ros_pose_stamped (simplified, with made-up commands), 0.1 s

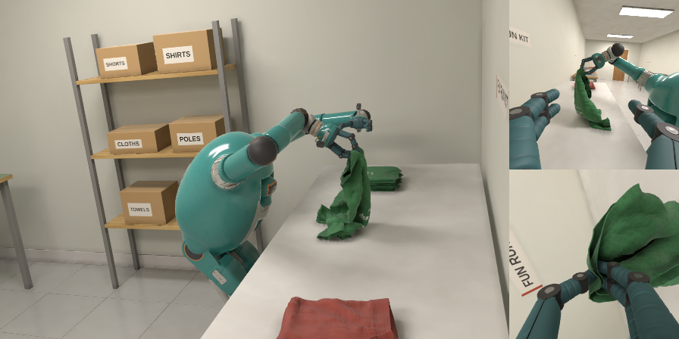R 548 -153 312, 85 -2 -53, -50 25 -83, 0, tips 0 -3 142, 12 7 145, -12 7 145. L 475 250 307, -1 -100 3, -100 1 1, 99, tips 0 59 146, 12 -57 147, -12 -58 147. Base. Camera 869 -2011 809, -34 90 -27, 94 33 -11
right_pose: {position: {x: 0.5482, y: -0.1534, z: 0.3122}, orientation: {x: -0.529, y: 0.695, z: -0.306, w: 0.378}}
right_gripper: {position: 0.0000}
right_thumb: {thumb_x: 0.0000, thumb_y: -0.0035, thumb_z: 0.1417}
right_index: {index_x: 0.0115, index_y: 0.0069, index_z: 0.1449}
right_middle: {middle_x: -0.0115, middle_y: 0.0068, middle_z: 0.1454}
left_pose: {position: {x: 0.4746, y: 0.2497, z: 0.3070}, orientation: {x: 0.494, y: -0.494, z: 0.503, w: 0.510}}
left_gripper: {position: 0.0994}
left_thumb: {thumb_x: 0.0000, thumb_y: 0.0589, thumb_z: 0.1456}
left_index: {index_x: 0.0115, index_y: -0.0575, index_z: 0.1468}
left_middle: {middle_x: -0.0115, middle_y: -0.0577, middle_z: 0.1467}
base: {forward: 0.0000, left: 0.0000, turn_left: 0.000}

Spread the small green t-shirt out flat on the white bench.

right_pose: {position: {x: 0.5778, y: -0.1542, z: 0.2821}, orientation: {x: -0.530, y: 0.696, z: -0.304, w: 0.377}}
right_thumb: {thumb_x: 0.0000, thumb_y: 0.0137, thumb_z: 0.1317}
right_index: {index_x: 0.0115, index_y: -0.0105, index_z: 0.1361}
right_middle: {middle_x: -0.0115, middle_y: -0.0099, middle_z: 0.1368}
left_pose: {position: {x: 0.4747, y: 0.2497, z: 0.3069}, orientation: {x: 0.493, y: -0.493, z: 0.503, w: 0.510}}
left_gripper: {position: 0.0995}
left_thumb: {thumb_x: 0.0000, thumb_y: 0.0592, thumb_z: 0.1453}
left_index: {index_x: 0.0115, index_y: -0.0581, index_z: 0.1465}
left_middle: {middle_x: -0.0115, middle_y: -0.0578, middle_z: 0.1464}
base: {forward: -0.0001, left: -0.0001, turn_left: 0.000}
